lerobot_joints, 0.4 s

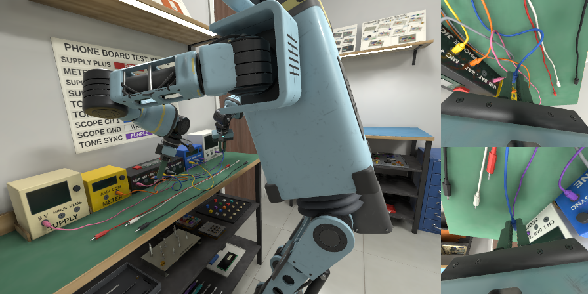R joints 111 45 -119 115 -123 80 -51, 464 -285 879, 28 -33 -90, 76 65 0, 11. L joints 104 28 -109 109 61 -89 135, 464 164 882, 28 32 -91, -75 67 1, 11. Torso joints 468. Base. Camera -157 659 1143, 54 -81 -22, -84 -54 -6
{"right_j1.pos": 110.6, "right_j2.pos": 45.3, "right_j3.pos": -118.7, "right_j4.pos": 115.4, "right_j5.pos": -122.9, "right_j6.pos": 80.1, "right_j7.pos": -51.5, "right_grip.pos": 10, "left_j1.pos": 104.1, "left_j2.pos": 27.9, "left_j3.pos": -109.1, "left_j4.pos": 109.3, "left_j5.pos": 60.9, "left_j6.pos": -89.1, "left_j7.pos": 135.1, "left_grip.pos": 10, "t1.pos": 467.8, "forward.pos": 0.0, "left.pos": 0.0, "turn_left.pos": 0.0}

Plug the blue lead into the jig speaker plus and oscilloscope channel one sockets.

{"right_j1.pos": 112.2, "right_j2.pos": 48.2, "right_j3.pos": -120.5, "right_j4.pos": 116.9, "right_j5.pos": -127.8, "right_j6.pos": 72.3, "right_j7.pos": -67.2, "right_grip.pos": 0, "left_j1.pos": 103.8, "left_j2.pos": 21.4, "left_j3.pos": -108.8, "left_j4.pos": 105.8, "left_j5.pos": 57.6, "left_j6.pos": -84.2, "left_j7.pos": 122.4, "left_grip.pos": 0, "t1.pos": 467.7, "forward.pos": -0.1, "left.pos": 0.0, "turn_left.pos": 0.0}
